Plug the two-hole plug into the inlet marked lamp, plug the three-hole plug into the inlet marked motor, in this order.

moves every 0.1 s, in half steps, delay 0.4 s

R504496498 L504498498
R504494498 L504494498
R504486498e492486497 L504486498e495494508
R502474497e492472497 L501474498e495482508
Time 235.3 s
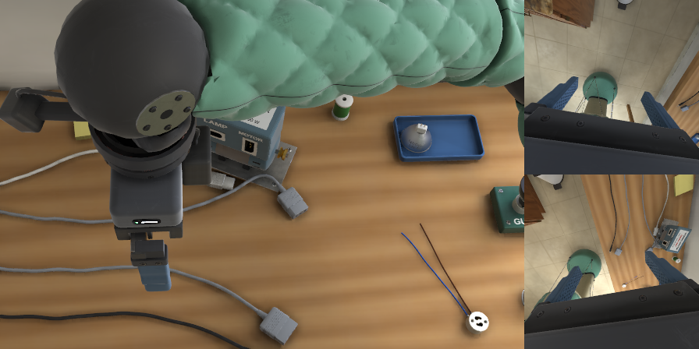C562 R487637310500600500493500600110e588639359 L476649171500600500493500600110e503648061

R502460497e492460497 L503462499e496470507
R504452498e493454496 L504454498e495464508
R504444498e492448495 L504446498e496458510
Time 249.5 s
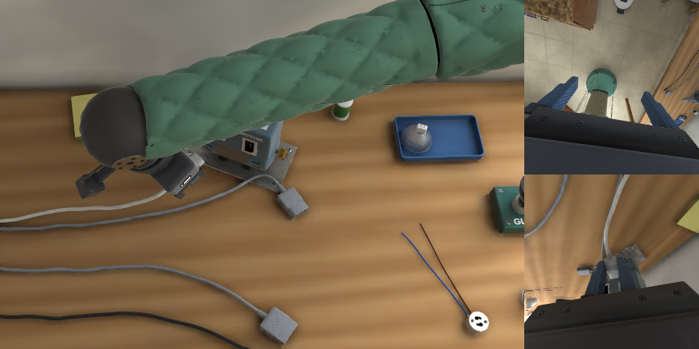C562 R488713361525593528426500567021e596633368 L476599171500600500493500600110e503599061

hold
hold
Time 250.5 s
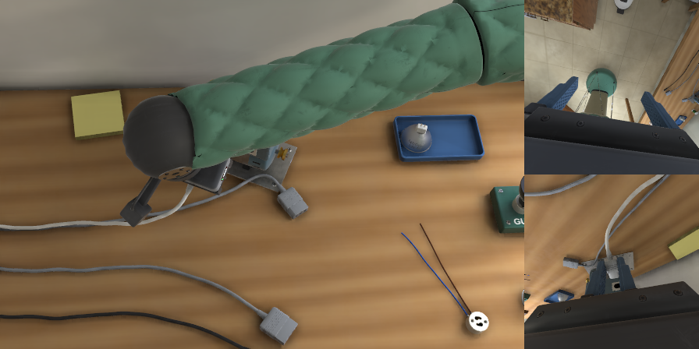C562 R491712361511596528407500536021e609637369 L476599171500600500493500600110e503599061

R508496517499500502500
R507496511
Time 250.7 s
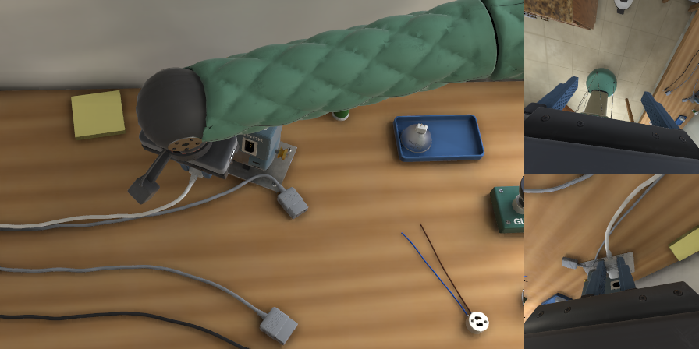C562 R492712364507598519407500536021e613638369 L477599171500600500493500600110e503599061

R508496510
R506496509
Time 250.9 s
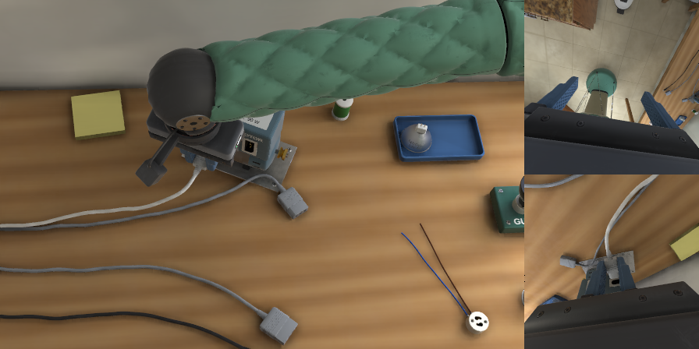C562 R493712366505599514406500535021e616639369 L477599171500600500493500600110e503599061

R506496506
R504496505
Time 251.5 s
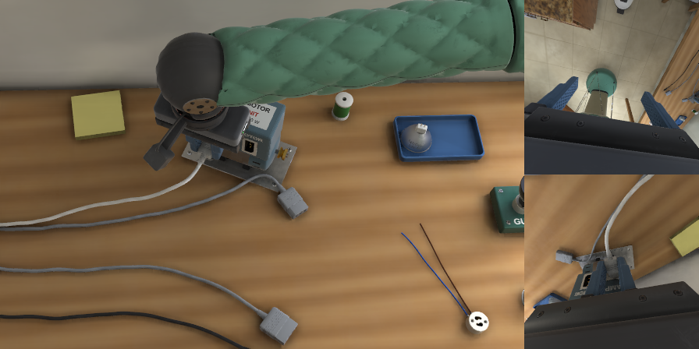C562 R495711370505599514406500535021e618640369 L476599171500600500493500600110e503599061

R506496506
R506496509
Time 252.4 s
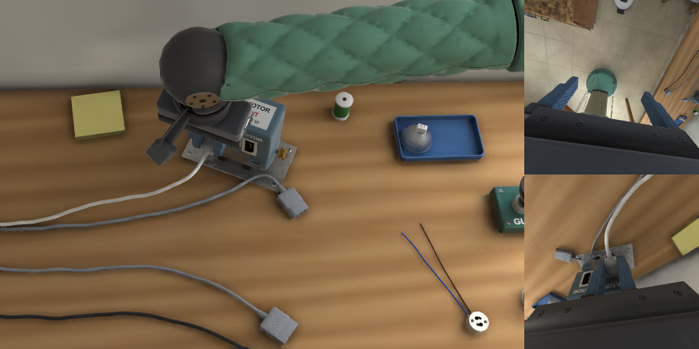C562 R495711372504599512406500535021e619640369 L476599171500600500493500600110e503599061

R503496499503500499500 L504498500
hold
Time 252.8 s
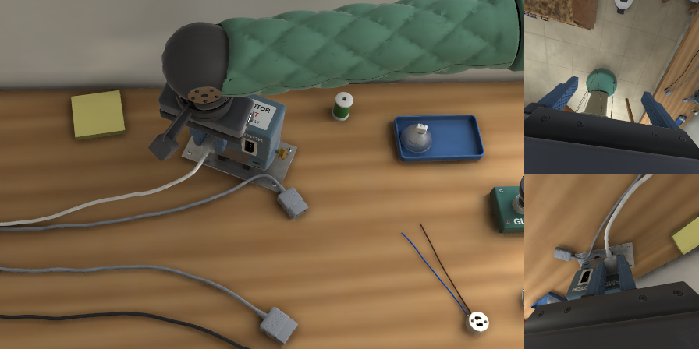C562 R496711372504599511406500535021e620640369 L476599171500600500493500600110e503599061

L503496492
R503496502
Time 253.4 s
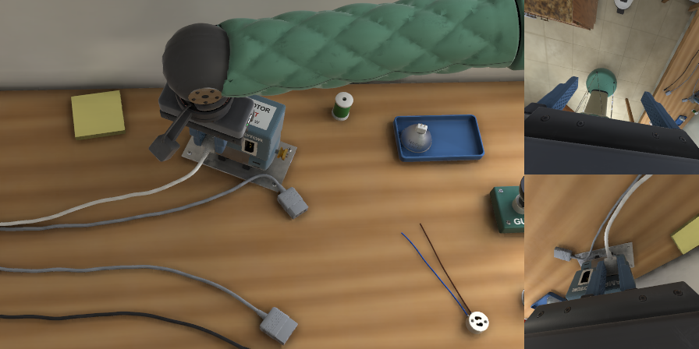C562 R496711372504599512406499535021e620640369 L476599172500600500493500600110e503599061

hold
L503498495
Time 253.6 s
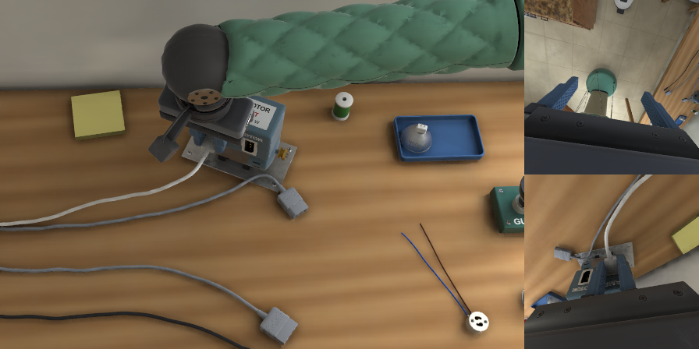C562 R496711372505599513406500535021e619640369 L476599171500600500493500600110e503599061

hold
R502496497500500500519
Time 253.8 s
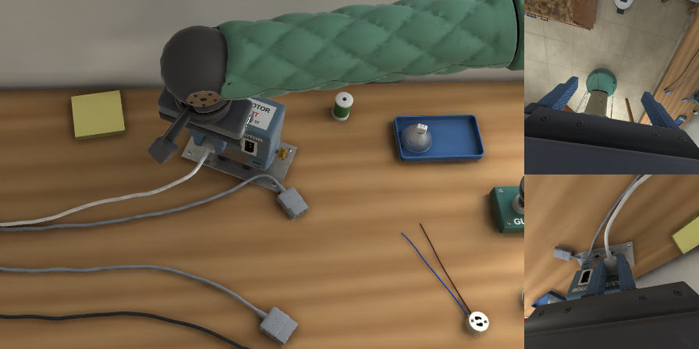C562 R496711372505599514406500535021e619639369 L476599172500600500493500600110e503599061

hold
hold
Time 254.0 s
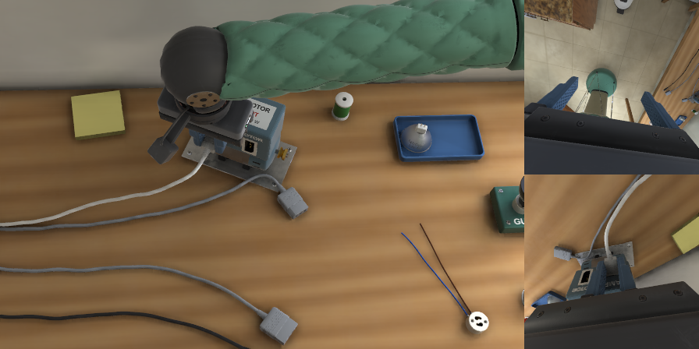C562 R496711372505599514406500535021e619639369 L476599172500600500493500600110e503599061

hold
hold
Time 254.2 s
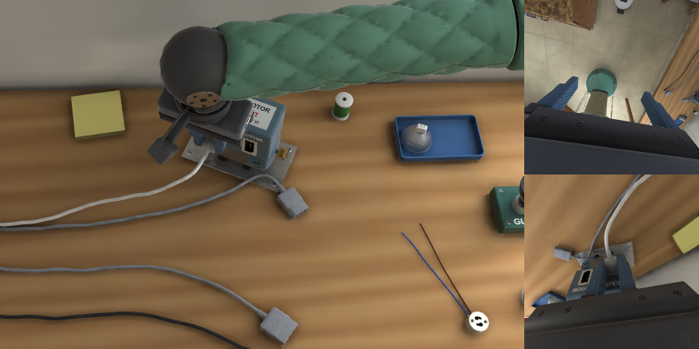C562 R496711372505599514406500535021e619639369 L476599171500600500493500600110e503599061

hold
R503496499
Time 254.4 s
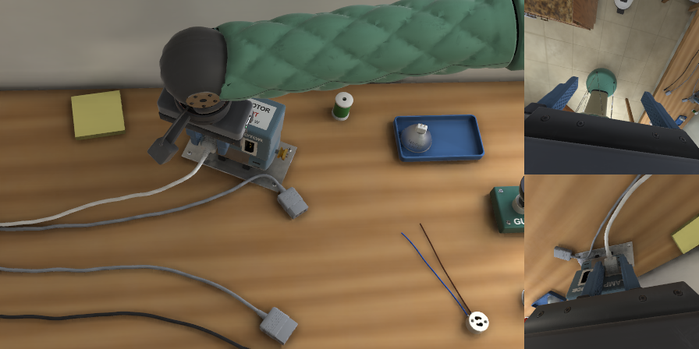C562 R496711372505599514406500535039e619639369 L476599171500600500493500600110e503599061

hold
R501482494
R498462487
R501444475499506502500
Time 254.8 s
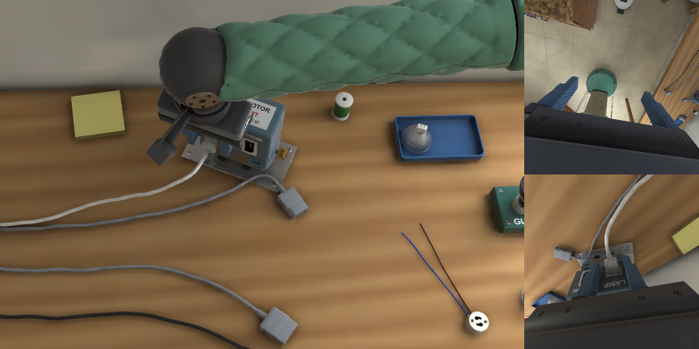C562 R495711372505599514406500535040e619639369 L476599171500600500493500600110e503599061

R506438464499516502504
R517448454496530502500
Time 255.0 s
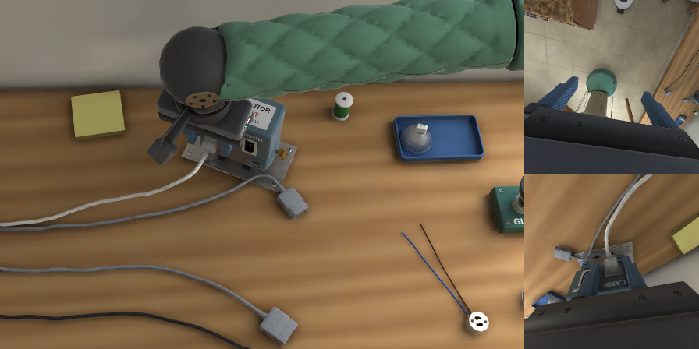C562 R496712372505599514406500535040e619639369 L476599172500600500493500600110e503599061

R530466448493544503507e506510499
R542482448493554503500
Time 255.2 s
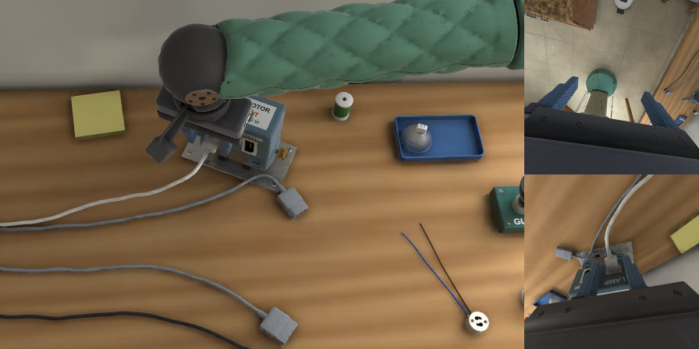C562 R495708371505599514406500535040e619639369 L476599172500600500493500600110e503599061

R546490453492560505500
R548498457491562506500
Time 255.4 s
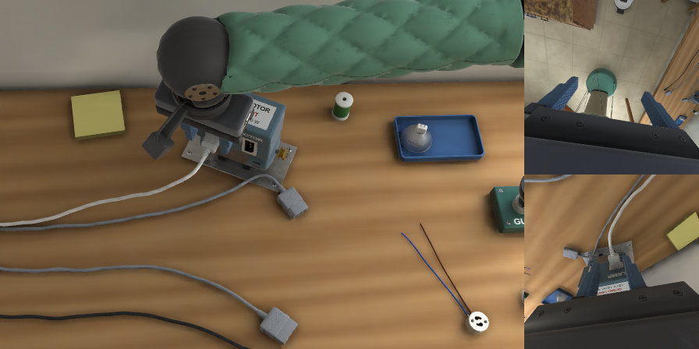C562 R496702368505599513408499540040e620639369 L476599171500600500493500600110e503599061

R546500460493562507505
R543502465496562507500e535514496
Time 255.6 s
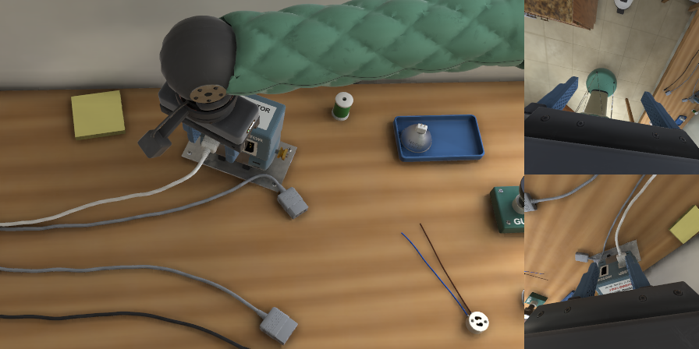C562 R498699363505599510415499553047e622640369 L476599171500600500493500600110e503599061

R540506470496562507503e536522494
R539512475495562508500
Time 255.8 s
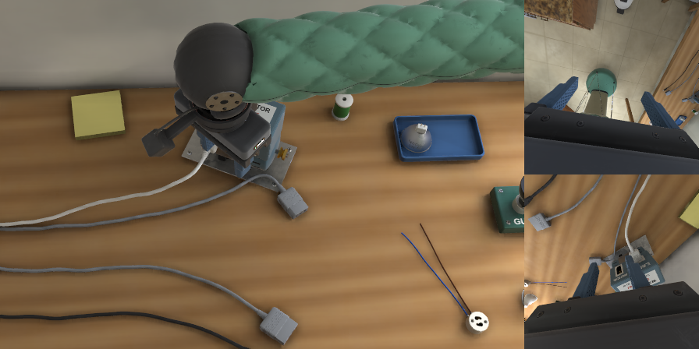C562 R502698358506600507428499569047e626642369 L476599172500600500493500600110e503599061

R538516484496562510500
R539524491499562509500e539516491
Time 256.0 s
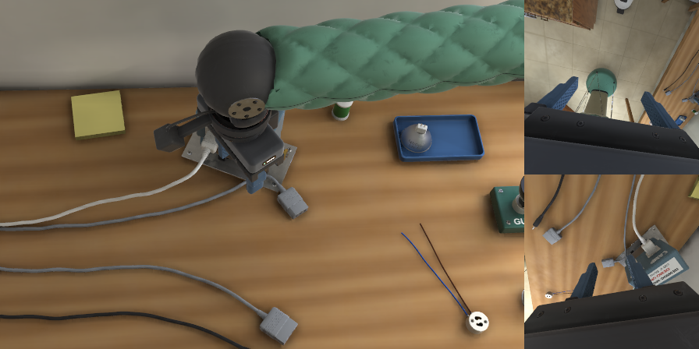C562 R507698354504600503445499584052e631643368 L477599172500600500493500600110e503599061

R536526494499560509503e537518490
R532530501501562510500e537518490
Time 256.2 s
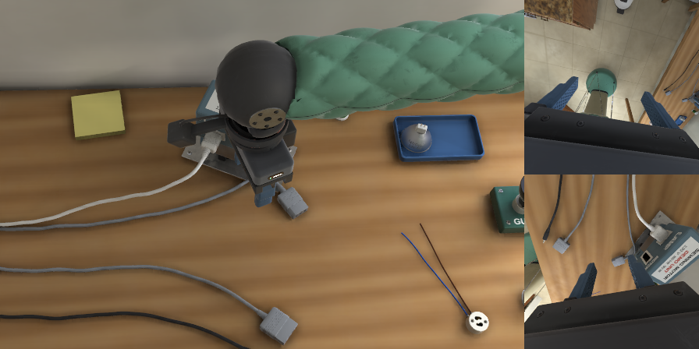C562 R511699351502600502465499594055e635646367 L476599171500600500493500600110e503599061

R534534507501562510500e535512489
R532540513502562508500e528516489
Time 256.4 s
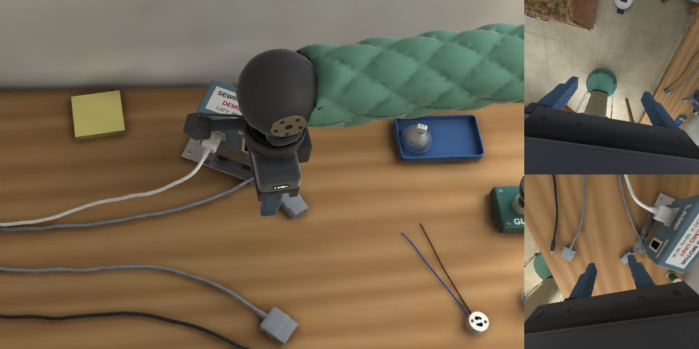C562 R515701349499600500487499599055e641648366 L476599171500600500493500600110e503599061

R532540517504560509500e531516488
R530544521505560508500e522516490
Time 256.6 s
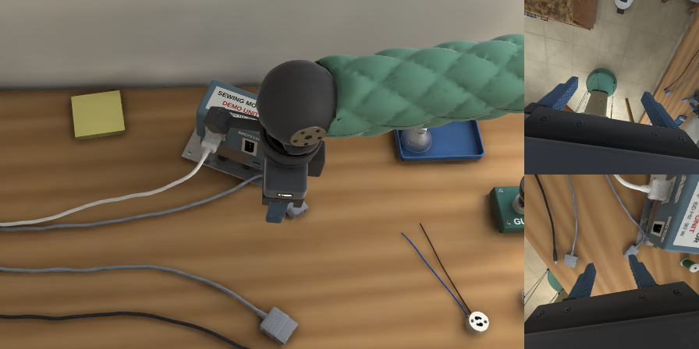C562 R518704349496600501508499600058e646650364 L476599171500600500493500600110e503599061

R530546523505558508500e520512491
R526540523506552506500e513510494
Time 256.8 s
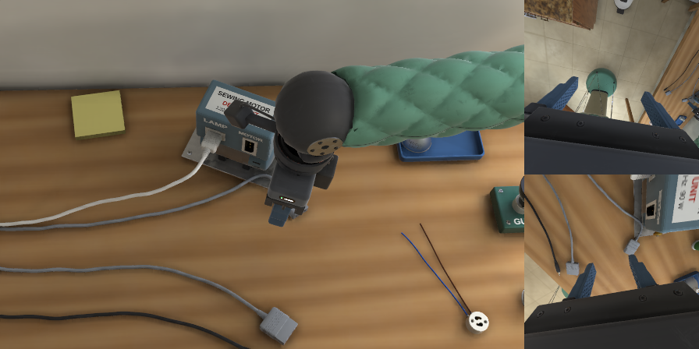C562 R521708350493600503531499595058e651652363 L476599171500600500493500600110e503599061

R521532520506544506500e508512495
R514520511503528502500e500506500
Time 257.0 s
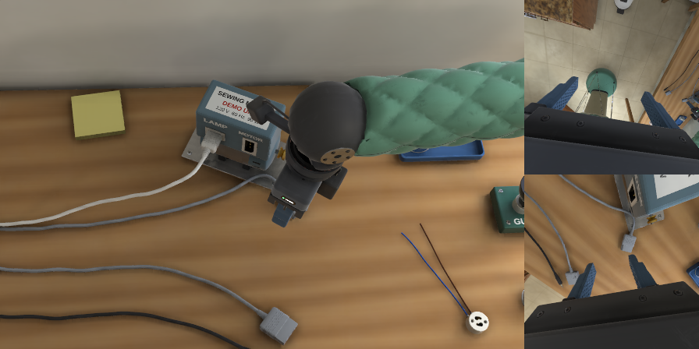C562 R524713351491599506551500586058e655654361 L476599171500600500493500600110e503599061

hold
hold
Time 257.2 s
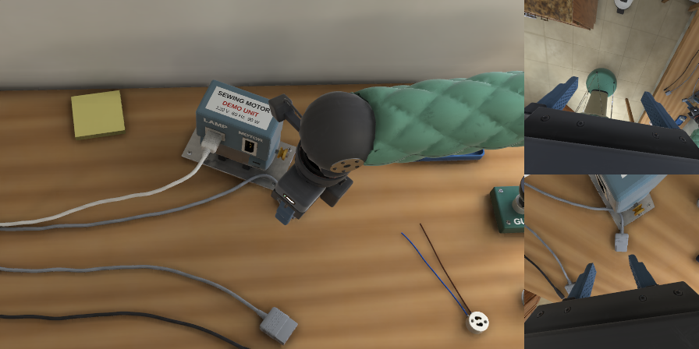C562 R527718354490599509568500574058e659656360 L476599171500600500493500600110e503599061

hold
R495508508502500501497
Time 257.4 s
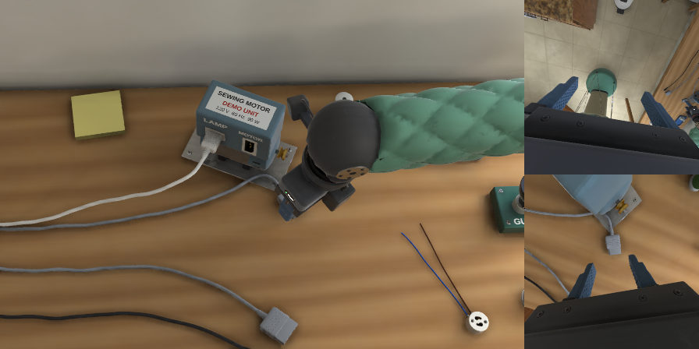C562 R529722356490599513579500562058e660657359 L476599171500600500493500600110e503599061

R486520519502500501494
R481530526500498500500
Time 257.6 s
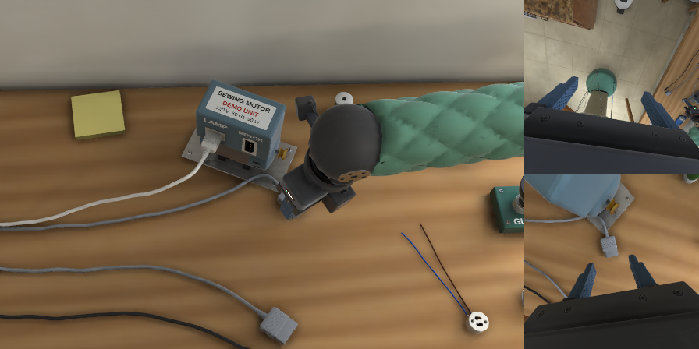C562 R530723357490599514582500558058e661657359 L476599171500600500493500600110e503599061

R481534526e467496512
R486534519e470500510
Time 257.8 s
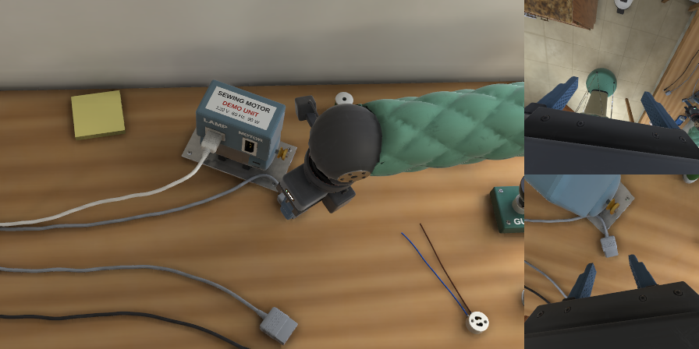C562 R530723357490599514582500558058e661657359 L476599171500600500493500600110e503599061

R493530512
R498520503
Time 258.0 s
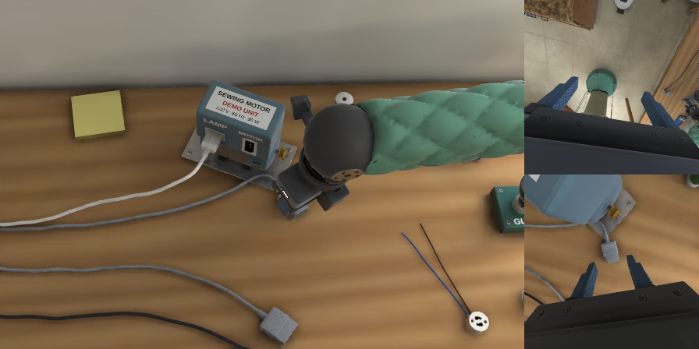C562 R528726359490598514582500558052e659657359 L476599171500600500493500600110e503599061

R500512500
R501504498
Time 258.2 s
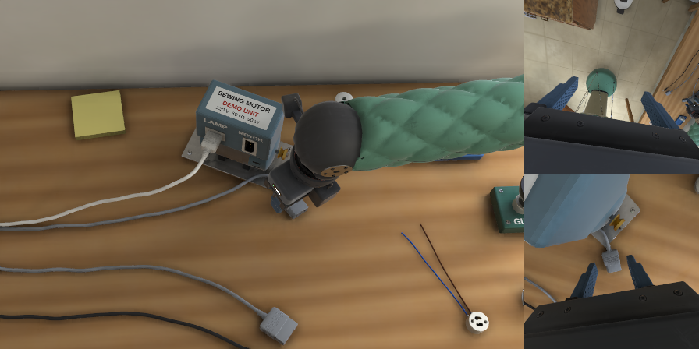C562 R526731362491599514581500558052e657656360 L476599172500600500493500600110e503599061

hold
hold
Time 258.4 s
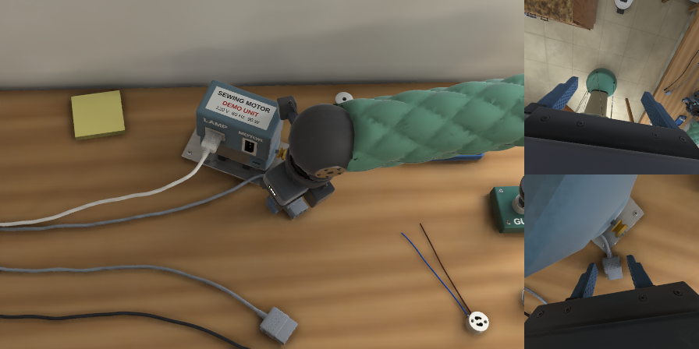C562 R525734364491599514581500558052e655656361 L476599172500600500493500600110e503599061

R501498498501500503460
R502496497501500503460
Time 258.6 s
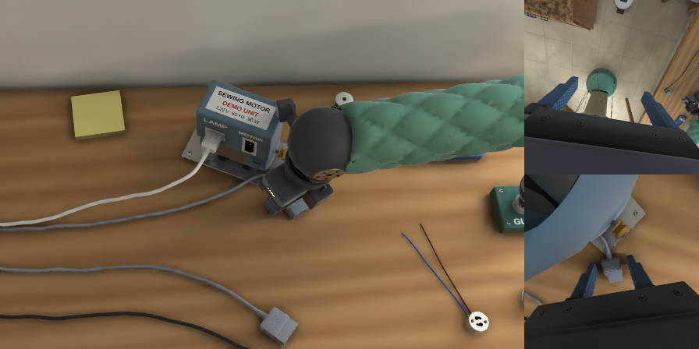C562 R525735364490599514581500558052e655656361 L476599171500600500493500600110e503599061

R504496498500500500460
hold
hold
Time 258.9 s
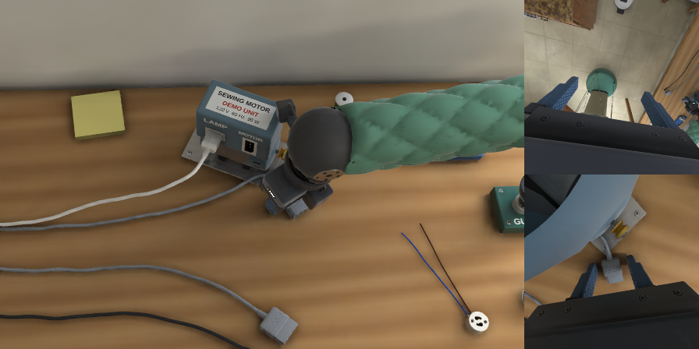C562 R525735364490599514581500558052e655656361 L476599171500600500493500600110e503599061

R501496498
hold
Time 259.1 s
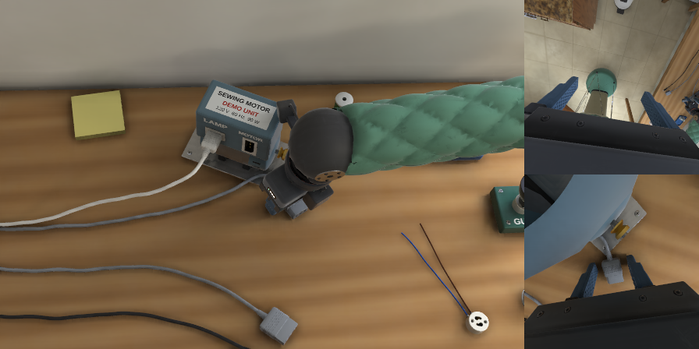C562 R525736364489598514581500558052e655656361 L476599172500600500493500600110e503599061

R501496498500500500463
hold
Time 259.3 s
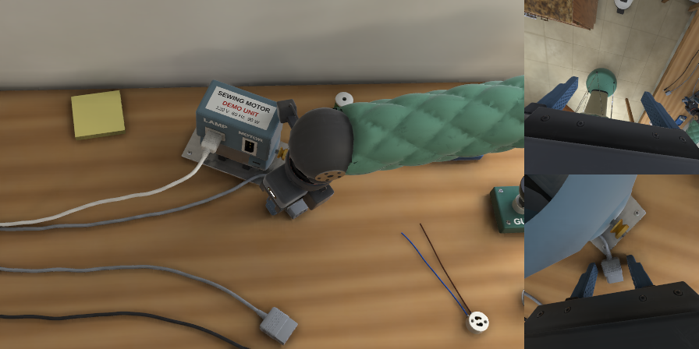C562 R525735364490598514581500558052e655656361 L476599171500600500493500600110e503599061

hold
hold
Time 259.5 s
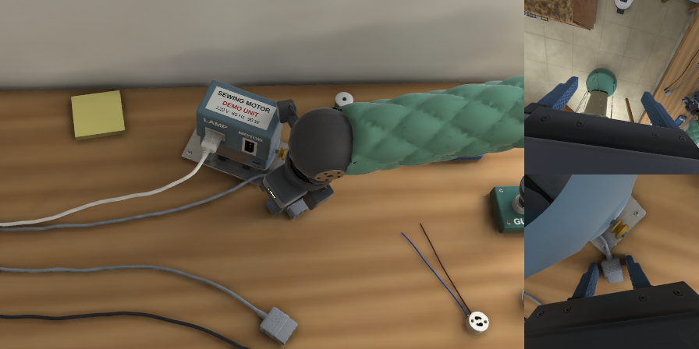C562 R525735364490598514581500558037e655656361 L476599171500600500493500600110e503599061

hold
hold
hold
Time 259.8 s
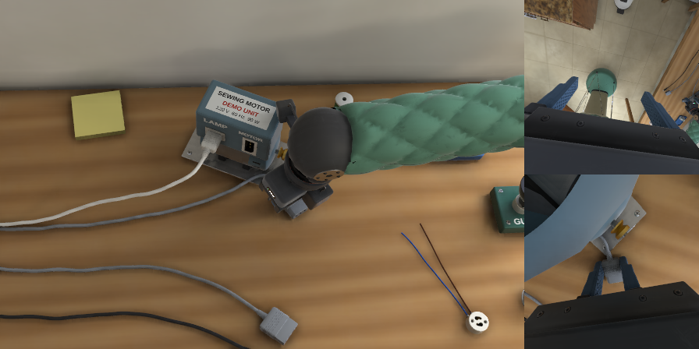C562 R525735364490598514581500558029e655656361 L476599171500600500493500600110e503599061

R508484491
R512470484502498501500e501504498
R515460476505492496500e494498501
R512456472509486489500
R505460470517474480500
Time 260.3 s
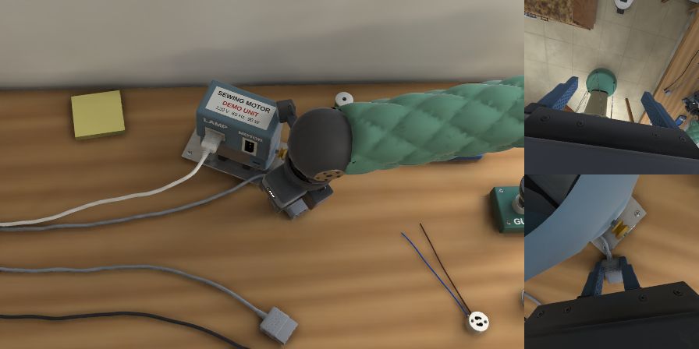C562 R525735364490598514581500558029e655656361 L476599171500600500493500600110e503599061

R496466472525466475500
R490470475531460472500e420458526
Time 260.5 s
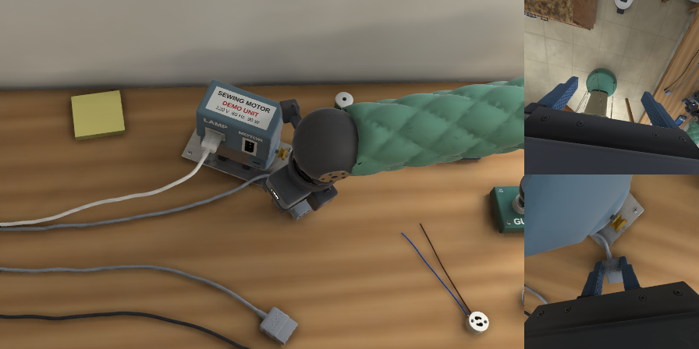C562 R526732362490598515581500559029e656656361 L476599172500600500493500600110e503599061

R488470478534456472500e420462523
R486470482537454474500e424462521
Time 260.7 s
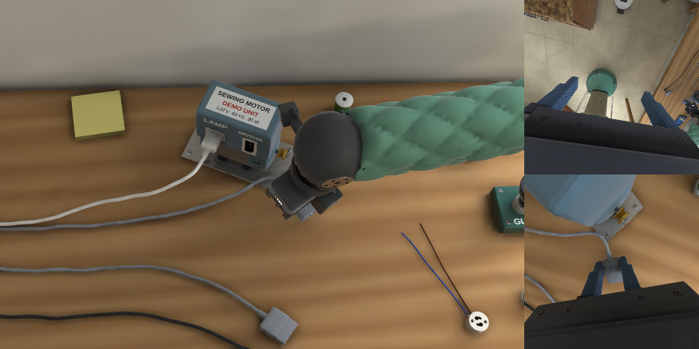C562 R527728359493598518577493564029e656655361 L477599171500600500493500600110e503599061

R484472483540456478500e426464517
R483474485542456481500e431470513
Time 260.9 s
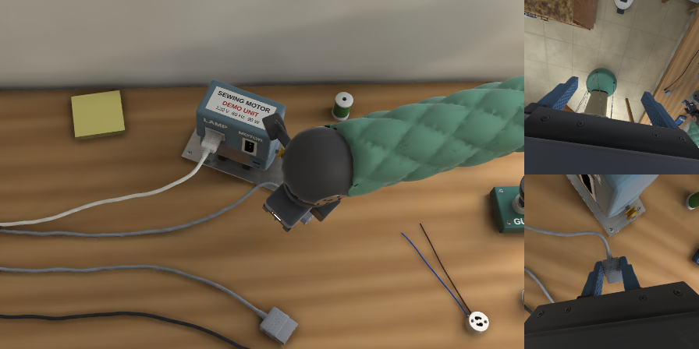C562 R526725356499596527566480572029e651651363 L476599171500600500493500600110e503599061

R480476487543456484500
R477476491542456489500
